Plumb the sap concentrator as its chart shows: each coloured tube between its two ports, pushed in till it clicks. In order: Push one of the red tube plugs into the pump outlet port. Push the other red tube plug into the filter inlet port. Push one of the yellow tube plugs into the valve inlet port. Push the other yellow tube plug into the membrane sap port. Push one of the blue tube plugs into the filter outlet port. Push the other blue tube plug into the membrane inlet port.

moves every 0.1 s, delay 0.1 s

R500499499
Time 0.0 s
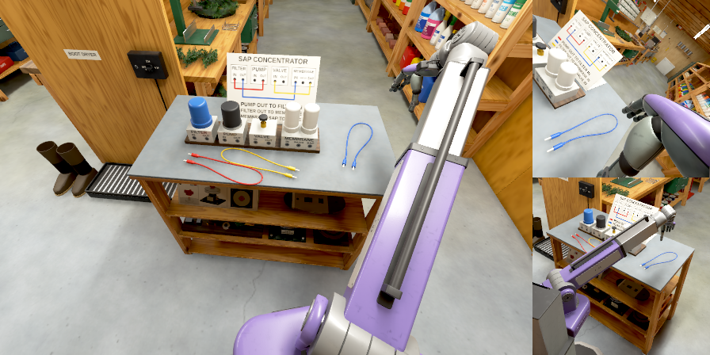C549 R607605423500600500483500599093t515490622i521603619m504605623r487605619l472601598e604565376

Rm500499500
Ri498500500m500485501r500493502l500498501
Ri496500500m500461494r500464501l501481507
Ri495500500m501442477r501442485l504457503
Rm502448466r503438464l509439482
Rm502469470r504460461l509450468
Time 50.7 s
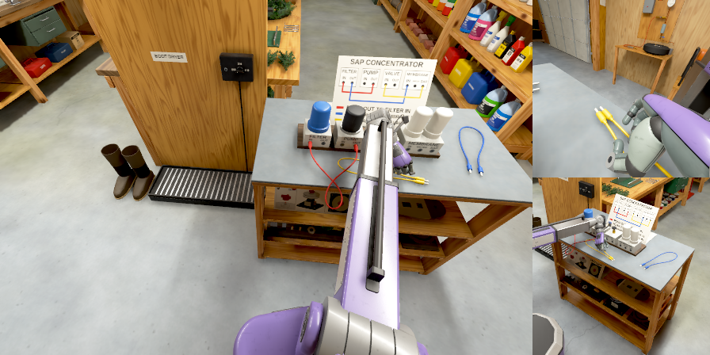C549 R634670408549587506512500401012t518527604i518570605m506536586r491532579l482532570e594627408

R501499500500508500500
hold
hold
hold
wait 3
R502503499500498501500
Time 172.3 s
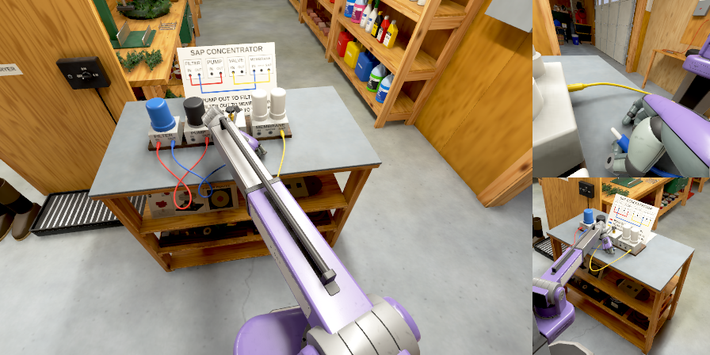C550 R493675428533587536574500432017t518523606i517572605m506536583r491532578l482532570e465632404

R506495496t497490501i498513501m499503510
R506494495t498493501i499506501m500501504
R506494495t500497501i500501501m500499498
R505494495i500498501m500498495
R505495496m500498495
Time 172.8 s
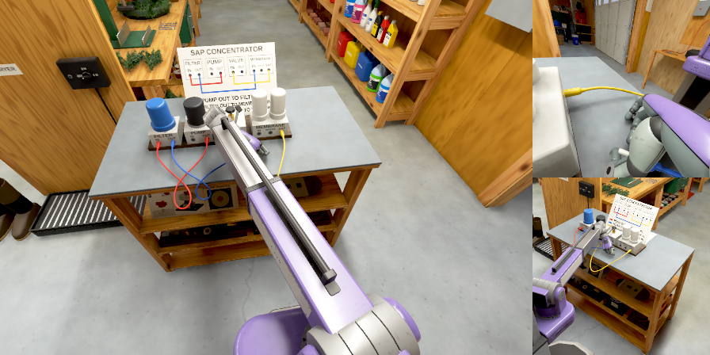C550 R495673426533587536574500432030t516515607i516582606m506538591r491532578l482532570e467630402

R504496497i500499500
hold
hold
hold
hold
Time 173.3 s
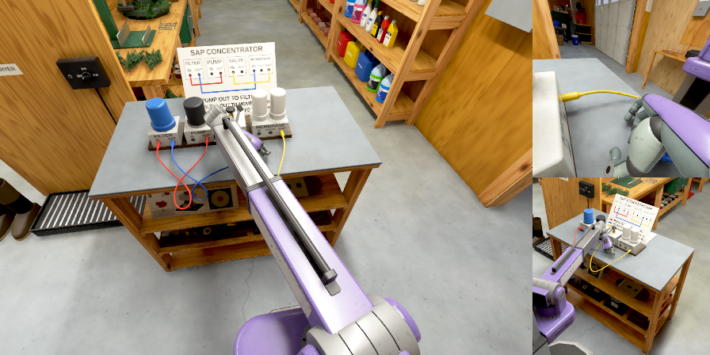C550 R495672425533587536574500432028t516516607i516580606m506536587r491532578l482532570e468629401

hold
hold
hold
hold
R501498499
R501493499e500494501
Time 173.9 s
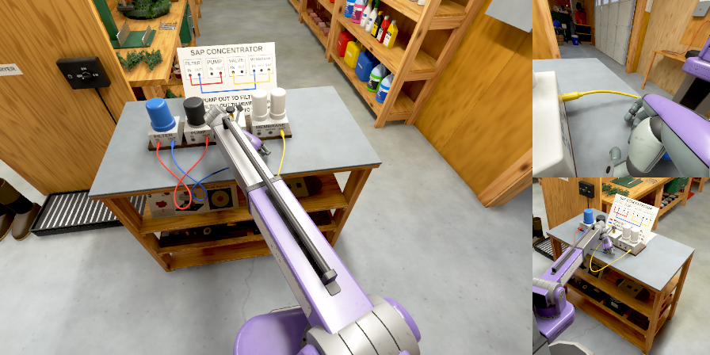C550 R495672425533587536573500432028t516516607i516580606m506536587r491532578l482532570e468629401

R501485499e500486501
R501477499e499478501
R501473499e499474500
R501471499e499472502
R501474499e500475501
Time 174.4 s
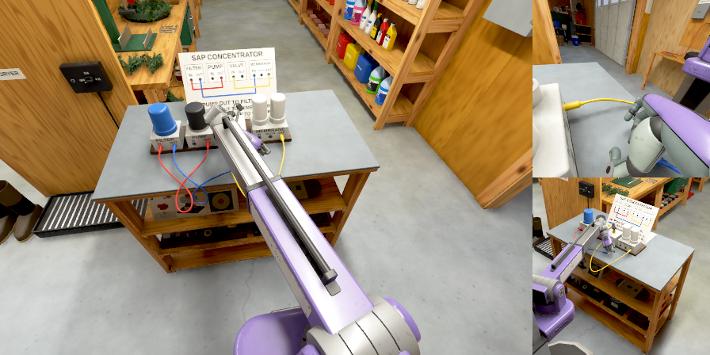C550 R493666424533587536574500432028t516516607i516580606m506536587r491532578l482532570e465621400

R501481500e499481502
R501490500
hold
hold
hold
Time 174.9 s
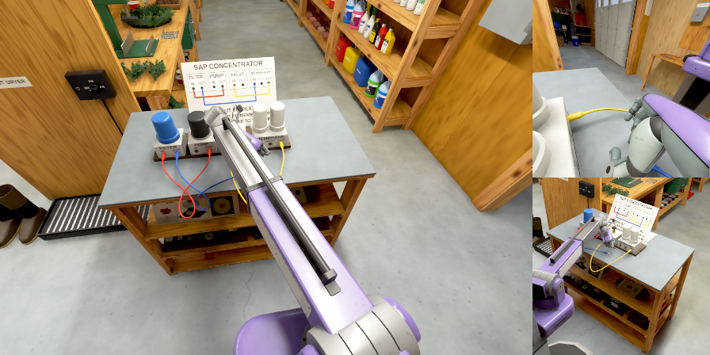C549 R497669430532587536574500433028t516516607i516580606m506536587r491532578l482532570e469626405

hold
hold
R499500496t500504499i500496499
R495502492499500501500t501507498i501493499
R489505486498500501500t501509497i501490499
R484508481498500502500t500502499i500499499
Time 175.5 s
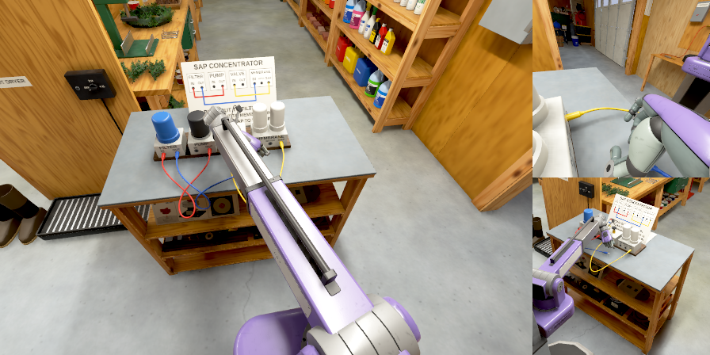C549 R494670427532588535574500433019t517522605i517574606m506536587r491532578l482532570e467627403

R479511476498500502500t500505498i501495498m500499498r500499498l501500499
R477512473497500503500t500500499i500497500m500500501r500499500l500501501
R477512474497499503500t501503499i501495500m500500501
R480511477497499503500t501500500i500499500m500501501
R486508483498499503500t501506499i501494498m500499497r500499497l501500498
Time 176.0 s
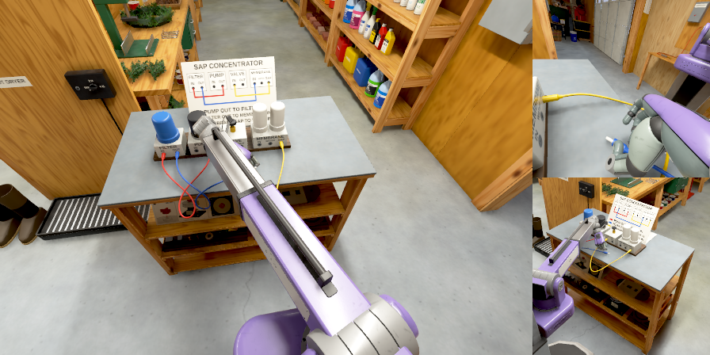C549 R484676417529590532575500434013t517525604i517570605m506536587r491531579l482532570e460631394

R492505489t500501500i500499500m500501500r500500499l501500500
R497502495t500501500i500498500m500500501
Rt500505498i501494498m500499498r500500497l501499499
Rt500500501i500501500m500500501r500501500l500500501
Rt500499501
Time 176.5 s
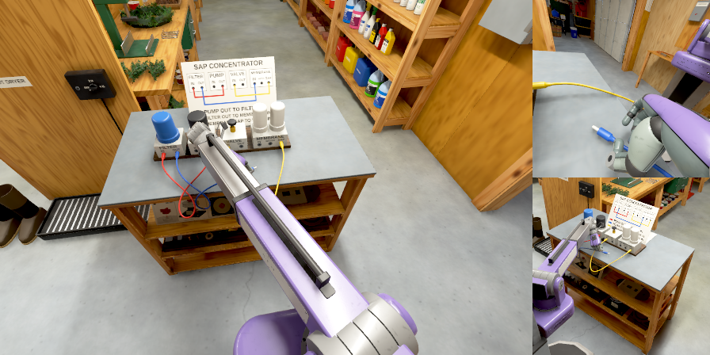C550 R480678411527591531575501433006t517529603i518565604m506535585r491531577l482532569e457631390

Rr500500501
hold
hold
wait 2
R504502502500498499500
R507506506500495499500
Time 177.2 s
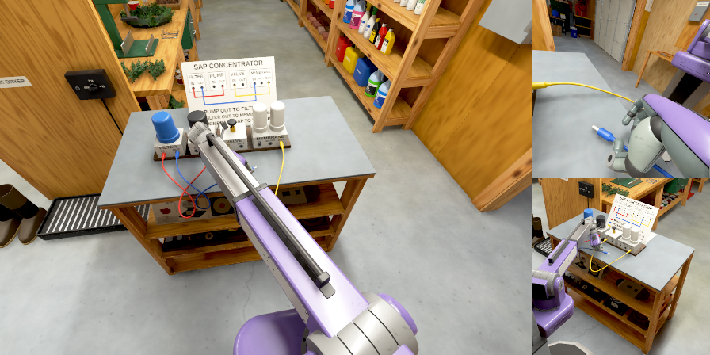C550 R480678411527591531575500434011t518527604i518568605m506536587r491531578l482532570e457632390

R511512510501493498500
R512515511501492498500
R510515508501494499500
R506513504
R503510501501499500500
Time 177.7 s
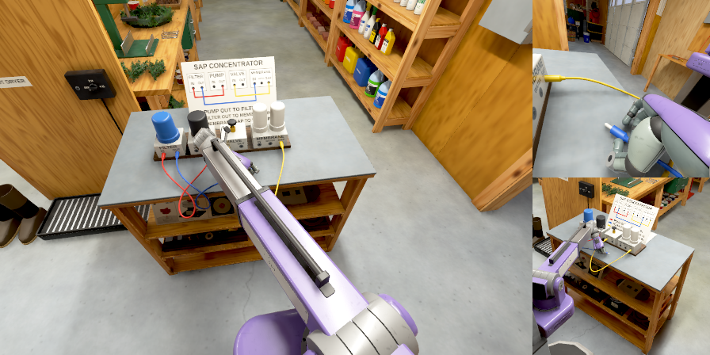C549 R485685418525590535582499442011t518527604i518568605m506536587r491531578l482532570e461638392

R501507500
R501503499
hold
Rt500502500i500499501
Rt500505500i500496500
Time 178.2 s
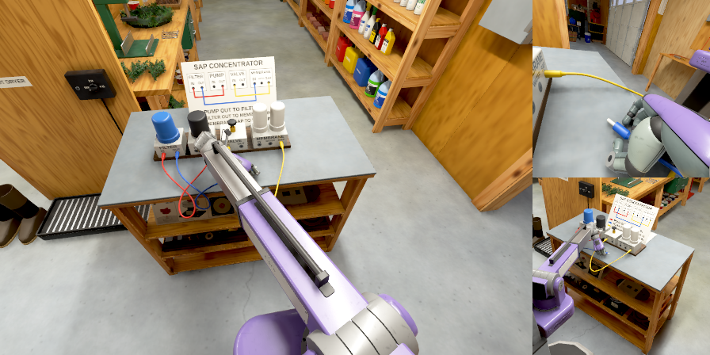C550 R485687415526590535581499442010t518528604i518568605m506536587r491531578l482532570e460640390

hold
Ri500495500
Rt500502500i501495500
hold
Rt500502500i501495499
